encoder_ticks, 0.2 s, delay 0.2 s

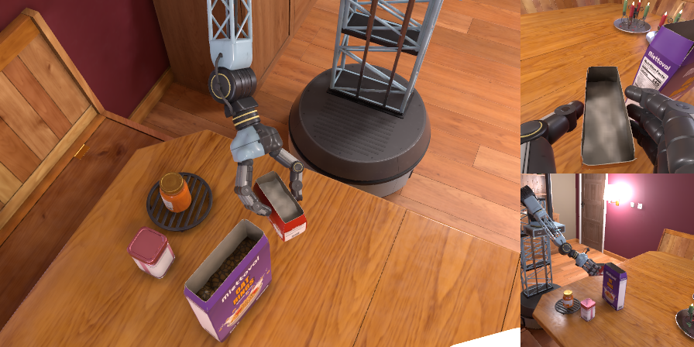R joints 38 60 36 98 -108 -24 129, 877 28 983, 54 64 -55, 77 -64 1, 62, tips 0 -47 176, 30 34 178, 0 38 178, -30 40 178. Torso joints 613. Camera 1348 265 1962, -45 -26 -85, -45 89 -4
2483,2732,2456,3165,822,1773,3513,62,0,-47,176,30,34,178,0,38,178,-30,40,178,613

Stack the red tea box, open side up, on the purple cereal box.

2565,2661,2590,3262,1067,1916,3369,47,0,-41,175,30,32,177,0,35,177,-30,39,178,613
